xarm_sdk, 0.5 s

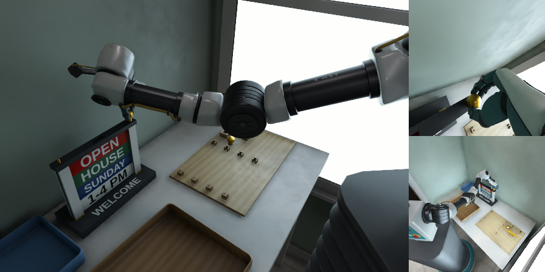R 571 -523 257, 0 0 -100, -6 -100 0, 21, tips 14 28 124, 24 65 125, 6 65 124, -10 42 56, -22 42 51. Base. Camera 438 218 698, -11 -81 -58, -99 11 3
arm.set_servo_cartesian([571.4, -523.2, 256.7, 179.9, 0.0, -3.6])
arm.set_gripper_position(190)
arm.move_thumb(13.7, 28.5, 123.8)
arm.move_index(23.6, 65.3, 124.8)
arm.move_middle(6.1, 64.6, 124.2)
arm.move_ring(-10.4, 42.0, 56.3)
arm.move_little(-21.8, 41.7, 51.1)
base.move(0.0, 0.0, 0.0)

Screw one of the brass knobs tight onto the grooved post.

arm.set_servo_cartesian([572.6, -524.2, 257.1, 180.2, 0.0, 28.5])
arm.set_gripper_position(281)
arm.move_thumb(13.8, 23.4, 124.0)
arm.move_index(23.6, 70.4, 125.1)
arm.move_middle(5.8, 70.0, 124.7)
arm.move_ring(-10.1, 41.6, 56.7)
arm.move_little(-21.2, 40.9, 51.7)
base.move(0.1, 0.1, 0.0)
